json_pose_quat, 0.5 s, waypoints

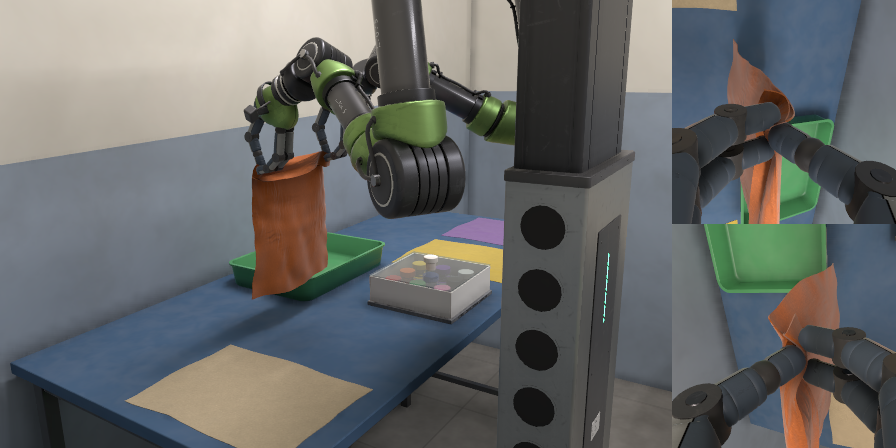R 423 -96 351, 40 0 -91, -91 0 -40, 0, tips 0 4 141, 12 17 145, -12 18 145. L 422 104 354, 41 0 -91, 91 0 41, 0, tips 0 0 141, 12 -11 145, -12 -12 144. Base. Camera -414 993 555, 58 -77 -26, -81 -59 -3
{"right": {"position": [0.423, -0.096, 0.351], "rotation": [0.147, -0.691, 0.692, -0.145], "gripper": 0.000, "thumb": [0.000, 0.004, 0.141], "index": [0.012, 0.017, 0.145], "middle": [-0.012, 0.018, 0.145]}, "left": {"position": [0.422, 0.104, 0.354], "rotation": [0.149, 0.692, 0.692, 0.145], "gripper": 0.000, "thumb": [0.000, 0.000, 0.141], "index": [0.012, -0.011, 0.145], "middle": [-0.012, -0.012, 0.144]}, "base": [0.000, 0.000, 0.000]}

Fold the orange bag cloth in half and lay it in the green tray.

{"right": {"position": [0.501, -0.096, 0.371], "rotation": [0.156, -0.689, 0.690, -0.155], "thumb": [0.000, 0.018, 0.132], "index": [0.012, 0.003, 0.140], "middle": [-0.012, 0.004, 0.140]}, "left": {"position": [0.498, 0.104, 0.370], "rotation": [0.155, 0.690, 0.690, 0.151], "thumb": [0.000, -0.013, 0.133], "index": [0.012, 0.003, 0.139], "middle": [-0.012, -0.001, 0.140]}}
